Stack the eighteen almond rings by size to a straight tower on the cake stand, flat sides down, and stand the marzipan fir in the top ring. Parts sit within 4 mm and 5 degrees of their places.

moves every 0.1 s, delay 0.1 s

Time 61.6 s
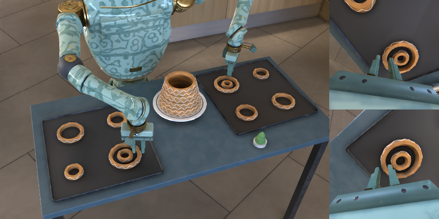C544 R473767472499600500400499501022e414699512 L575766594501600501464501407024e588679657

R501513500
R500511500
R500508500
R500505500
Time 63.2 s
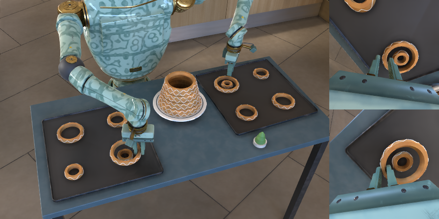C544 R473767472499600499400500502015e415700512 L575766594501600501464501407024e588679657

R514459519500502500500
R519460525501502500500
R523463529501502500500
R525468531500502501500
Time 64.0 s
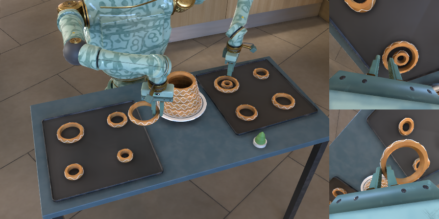C544 R492738495499600499400500509015e421683514 L575766594501600501464501407024e588679657

R531483538e526492510
R531485539500502500500
R531489539501502500500
R532493539501502500500
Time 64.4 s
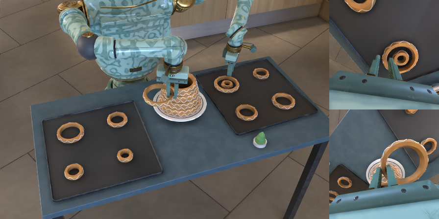C544 R506731512499600499401499513015e433680518 L575766594501600501464501407024e588679657

R532495539500502499500
R531498539500502499500
R529500536500503500500
R524503530500503500500
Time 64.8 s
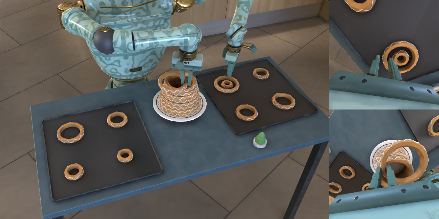C544 R520730529500600500401500516015e446679525 L575766594501600501464501407024e588679657

R518503523
R511502515500501499500
R506501508
R502501504500501500500
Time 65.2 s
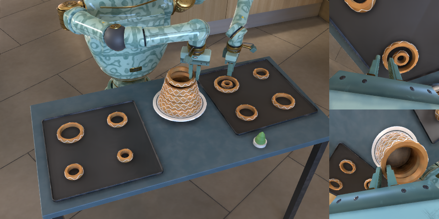C544 R527731537500600499402500519015e455680532 L575766594501600501464501407024e588679657

R500500501
hold
hold
R499501500 L499505499
R498504501500500499500 L499510499
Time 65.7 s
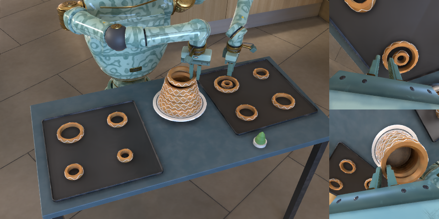C544 R527731538500600500402500519015e455680533 L575766594501600501464501407024e588679657

R498505501 L499513499
R498505500 L499512499
R499504500 L499511500499500500500
R499502501 L500508500
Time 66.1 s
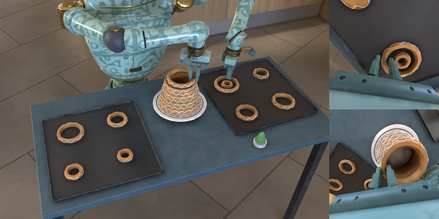C544 R527733538501600500402501519015e454682532 L574772593501600501464501407024e589682655

R499501501 L500505500
hold
hold
R500499500500500499513 L499500501500500500492
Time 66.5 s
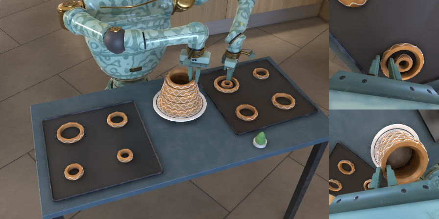C544 R527734538501600500402501519015e454682531 L575774593501600500464500407024e590683655

hold
L500500500500500500493
L500499500
hold
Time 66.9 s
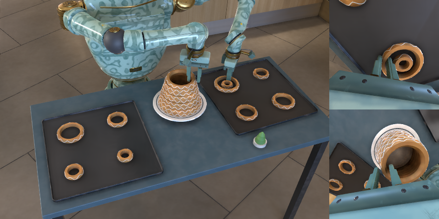C544 R527734538502600500402502519028e454682531 L574774593500600500464500407014e590683655

R499494501 L500493501
R498487500 L500486501500500500495
R492481499 L500477499
R482481497500502500500 L499468497e496491510
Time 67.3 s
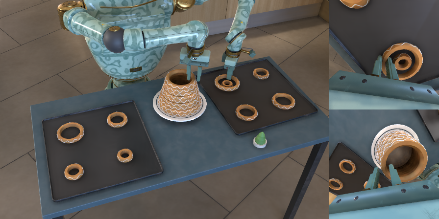C544 R527732538502600499402502519028e454681531 L575772593501600500464500407013e589682656

R466487492500504501500e469496478 L496459491
R452495489500504501496 L493453485
R445501487500504501500 L486453481
R444504487500504500500 L479456479
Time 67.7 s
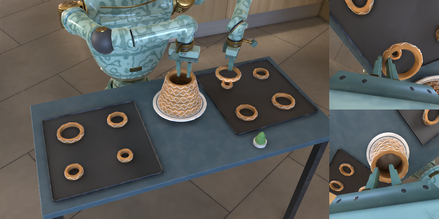C544 R513726535501600499403502524024e442679523 L573755590501600500464500407013e588679658

R444507489500504501500 L473460477
R445509489501505501500 L469464476
R446510488501505501500 L466468475
R446511488500504501500 L463472473e506529432
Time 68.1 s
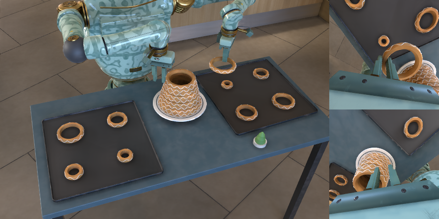C544 R490729530502600499405502530024e419681513 L563737580500600500465500406013e593690645

R446513488500504501500 L460476473e500507430
R445514488501505501500 L457480473e496490434
R446514488501505501500 L455486473e492479441
R446515489500504502500 L455491474e487479444
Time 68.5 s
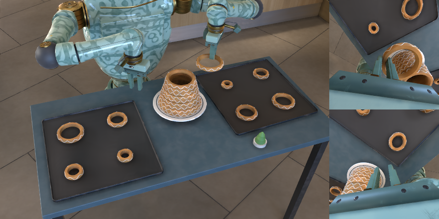C544 R467734524502600499407502536024e395685511 L546727568500600500465500406013e593695617

R447516489500504501500 L456497475e482486447
R448517489500504501500 L457502477e479495451
R447518489500504501500 L463505481e480501460
R448518489500504501500 L472506487e483504471
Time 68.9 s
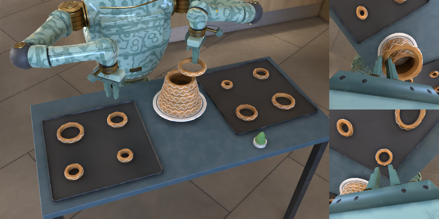C544 R444741519501600499409501542024e371689517 L527725557501600500465501406013e586688593

R449519489500505501500 L482505492
R450519489500505501500 L490503496
R450521490500504501500
R451522490500504501500 L499500500
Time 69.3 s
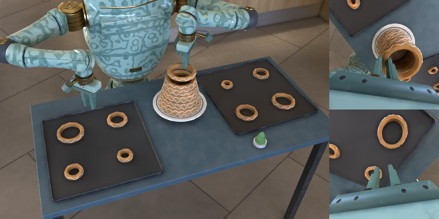C544 R421750514500600499412501548024e350692530 L518727553500600500465500406013e581690584

R453523490500505500500 L500500500
R457523490500505500500
R465520492499504501500
R474517494499504501500
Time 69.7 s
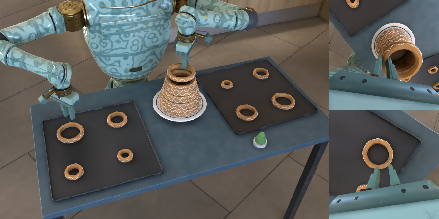C544 R401760510500600500416500554024e338694544 L518728553500600500465500406013e581690584

R484512497
R492507499500502500500
R497502499
R499500500
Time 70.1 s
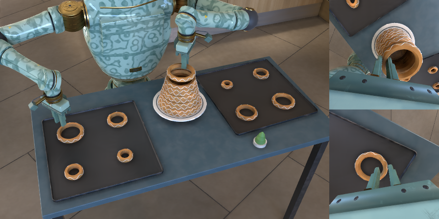C544 R393766508500600500418500557024e335694548 L518728553500600500465500406013e581690584

hold
hold
R501505502500501500500 L500502500
R502510504 L500504500
R501513504 L499506501
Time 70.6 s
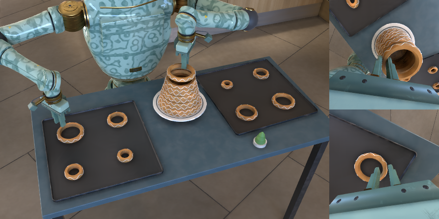C544 R393767508500600500419500558024e335694548 L518728553500600500465500406013e581690584

R501514503 L499506501
R500512502 L500505500
R500509501500501500500 L500503500
R500505501 L500501501
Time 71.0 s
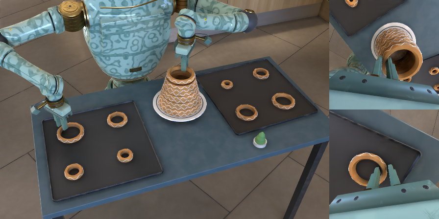C544 R393772509500600500419500558024e336696548 L518731553500600500465500406013e581692584

R500502500 L500500501
hold
R500500500
R500500501500500500492 L500500500500500499515
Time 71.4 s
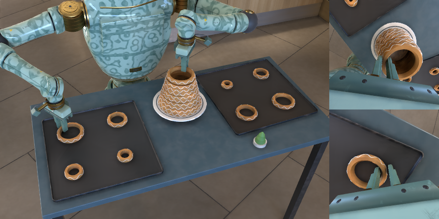C544 R393774509500600500419500559024e336696547 L518731553500600500465500406013e581693584

hold
R500499500500500500493 L500499500500500500500
hold
R500498500 L500499501
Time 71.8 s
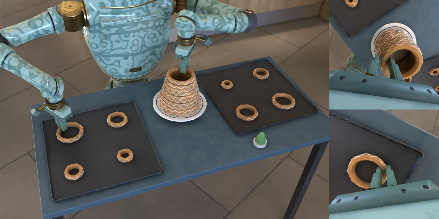C544 R393774509499600500419500559013e336696547 L518731552500600500465500406028e581692584

R500493501 L499494501
R501487501500499500495 L500487501
R505478503 L506482502
R511470505 L516481502
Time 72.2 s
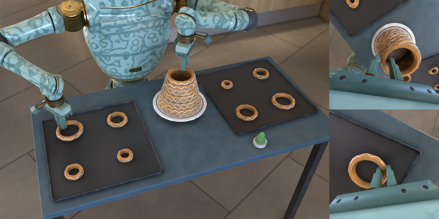C544 R393770509499600500419500558013e336695548 L518728553500600500465500406028e581690584

R521463508 L532488503500499500500
R530461511 L545496504500499500496
R537463513e517493476 L551503505e519512541
R540466514e522492471 L552506505500499500500e516514542
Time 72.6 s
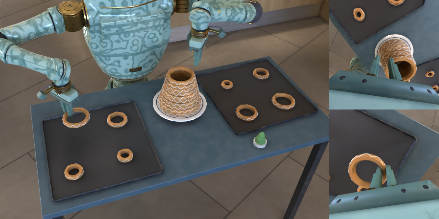C544 R404754513500600499419500558013e338693544 L533724554500600500465500406024e587688595

R543469514e528492468 L551509505e513513540
R544471515500500500500 L551512505500499499500
R546474516 L551514504500499499500
R546476516 L550514504
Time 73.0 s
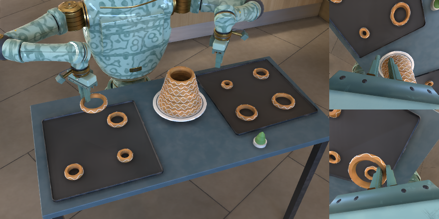C544 R423741519499600499419500559013e349690531 L556728556500600500467500406024e593693613

R547478516 L550515504500499500500
R548480517 L549517504
R549482517 L549518504499499499500
R549483516 L549519504
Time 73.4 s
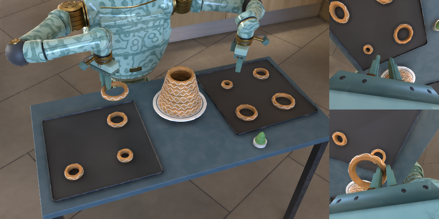C544 R443732526499600499419499559013e370686518 L577735558499600501468500405024e594696625

R549485517 L549519504499499499500
R550487517 L548520504
R551489517 L548522504500499499500
R550491517 L547523503499498499500
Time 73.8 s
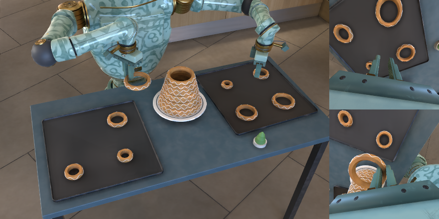C544 R465726533499600499419499559013e395683511 L599744560500600501469501405024e594698631

R550493517 L546524503
R551495517 L545525503
R550498517 L544527502499499499500
R547500516 L540527502
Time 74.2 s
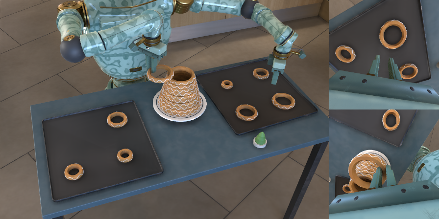C544 R487723541498600499419499559013e419680513 L619755562500600500471500404024e594701630

R539500513 L531524502500499499500
R530501509 L522519501
R519501505 L513513499
R510501502 L507508499499499498500
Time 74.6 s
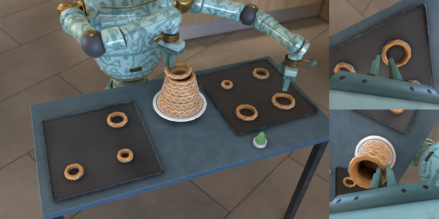C544 R503724547499600499419499559013e436679520 L631765563499600501472501404024e593706624

R504500501 L502504499
hold
L499500500500500500500
hold
hold
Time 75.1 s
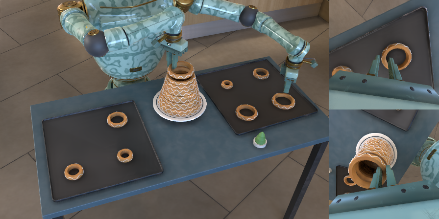C544 R505724547500600499419500559013e439679521 L633766563501600500472500404024e592707623

hold
R499502500 L499504500
R499504501 L498510501501500500500
R499506501 L499514501
R499506501501500500500 L499514501
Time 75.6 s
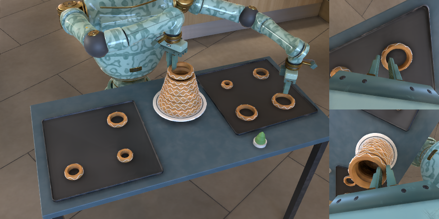C544 R505725547500600499419500559013e438679521 L632769563501600501472501404024e592708623

R499504501 L499512500500500501500
R499502501 L499510500
R500501501 L500506500
L500502500
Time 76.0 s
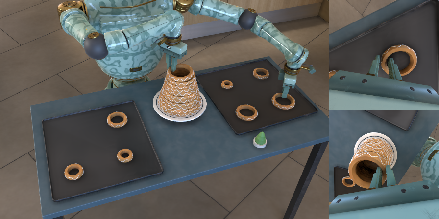C544 R504727547499600500419499559013e438681520 L632774563500600501473501404024e591711622

R500500501
hold
R499500500500500500515 L500499501500500500492
hold
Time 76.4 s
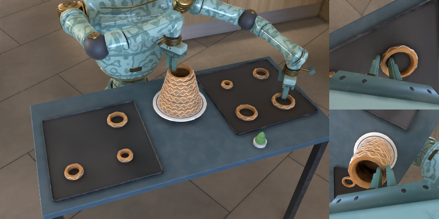C544 R505727547499600500419499559013e438681520 L632775563500600501473501404022e591711621

L500500501500500500493
hold
R500498501 L499499500
R500494501 L499493500
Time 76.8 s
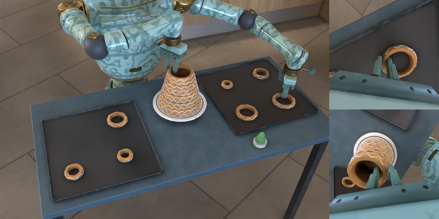C544 R504727547499600500419499559028e438681520 L632775563500600501473501404014e591711621

R500487500 L499486500500500500494
R499478500 L495476500
R496473499 L489468500
R482482493500502500500 L479461499
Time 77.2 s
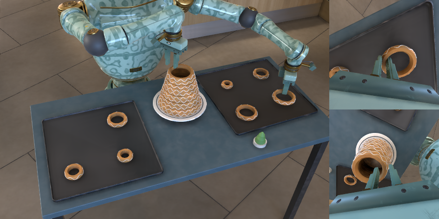C544 R504721547499600500419499559028e438678521 L631768563500600501473501404013e592709623

R466497485500504500500 L469458499
R458511481500505499500 L462458497
R457520482500507500540 L458461497
R459525483500508501540 L456465497
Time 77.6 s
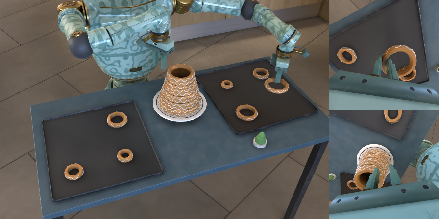C544 R490721541501600500423500564030e426677516 L617750561501600501473501404013e594702629

R461527483500507501540 L455468497
R462529483500507500532 L453470496
R463531484499507500500 L451471496
R464532485499507501500 L449474496
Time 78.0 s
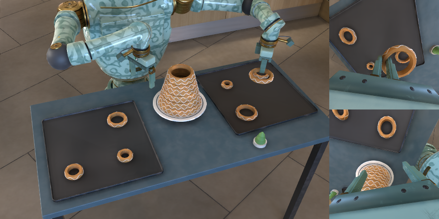C544 R473733533501600500430500572100e407686511 L598736559501600500473501404013e594697630

R466533486500507501500 L449476496
R467535486500508500500 L448478496
R468536486500508500500 L447480495
R471536488500507501500 L446483495
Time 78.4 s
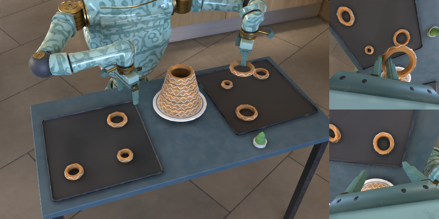C544 R459748527500600500439500579100e390695512 L576726557500600500473500404013e594694625

R475535489500507501500 L446485495e497485472
R481530492500507500500 L445487495e495483469
R486524494499507500500 L444489496
R492516497499505500500 L444492496
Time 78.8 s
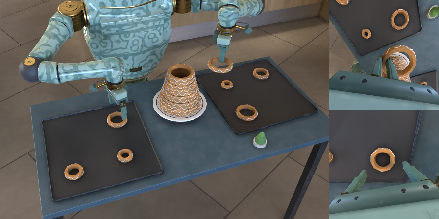C544 R449763522500600500448500585100e378704516 L553720555500600500473500404013e593689613

R496508499500503500500 L445495495
R499503500500502500500 L446498495500500500500
L449500495
L457501496
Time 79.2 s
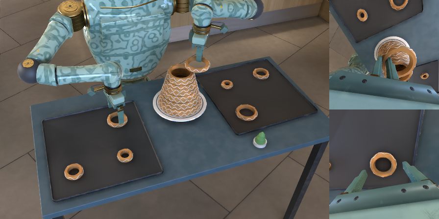C544 R447766522500600500452500588100e375706517 L529719552501600500473500404013e587683596

L467502498
L478502498
L487501499
hold
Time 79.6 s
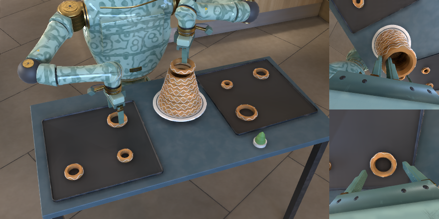C544 R447766522500600500452500588100e376706517 L517720551500600500473500404013e580681584

hold
hold
L499502500
L499505500
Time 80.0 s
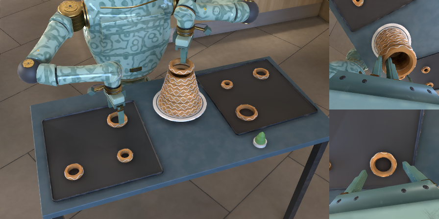C544 R447766522500600500452500587100e376706517 L516720551500600500473500404013e580681583

L500506500e500507499
L500505500e499508498
L500504500
L500503500
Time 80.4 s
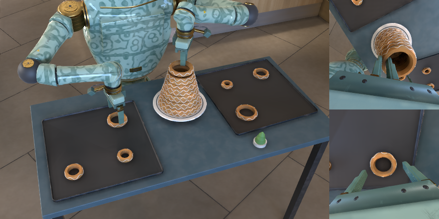C544 R447766522500600500452500587100e376706517 L516723551500600500473500404013e579684583

hold
L500501501500500500515
hold
hold
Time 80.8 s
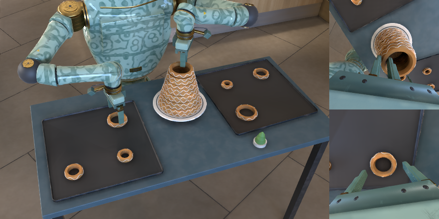C544 R447766522500600500452500587100e376706517 L516724551500600500473500404028e580685583

hold
L499498500
L499494500
L500488501
L500478501
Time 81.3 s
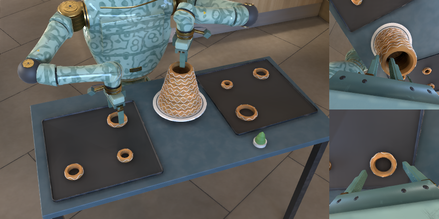C544 R447766522500600500452500588100e376706517 L516723551500600500473500404028e579684582

L503472500
L518479496500499500500
L535492492500497500500
L544506490500495500500
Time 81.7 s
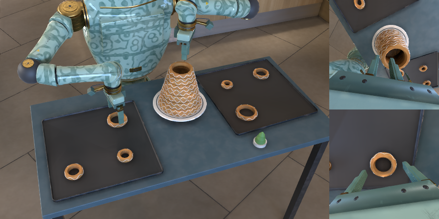C544 R447766522500600500452500587100e376706517 L519713550500600500473500404028e580677585

L545516489500494500540
L543522489500494499540e513525520
L541525490500493499540
L540528490500493500539
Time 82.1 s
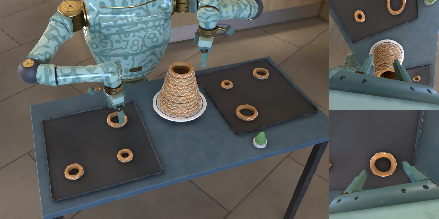C544 R447766522500600500452500588100e376706517 L538719545500600501481501402069e587684595

L540530490499494500500
L538531490499494499500
L537532491500493499500
L536534491500493499500
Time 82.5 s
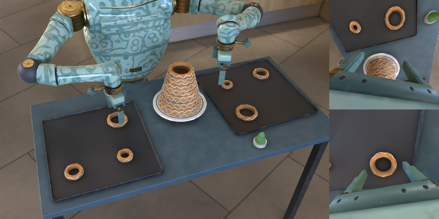C544 R447766522500600500452500587100e376706517 L556732541499600501491501400108e590694602

L535535491499493499500
L534536491499494499500
L533537491499494500500
L529537491499493500500
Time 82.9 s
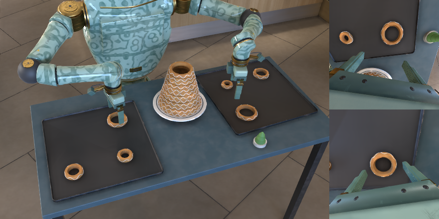C544 R447766522500600500452500587100e376706517 L571747537500600501501501400108e590703606

L526537492499493499500
L520532495499494499500
L514524497499494499500
L507516497500495499500
